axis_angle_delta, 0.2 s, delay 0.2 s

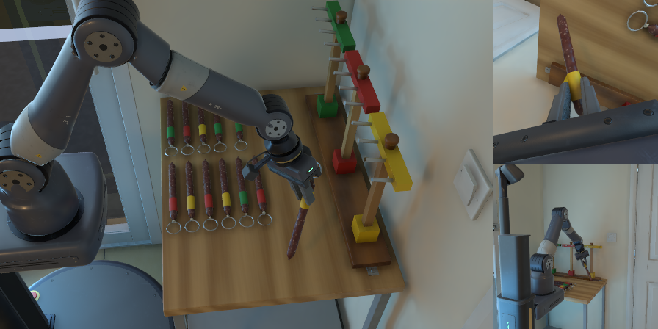R 622 -60 171, 34 -15 -93, -54 78 -32, 17. Base. Camera 412 -746 1078, 8 65 -75, 99 -11 1

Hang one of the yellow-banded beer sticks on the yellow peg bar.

position: 1.0 -1.4 3.6; rotation: 0.58 -0.56 -0.59 16.9; gripper: 1.5
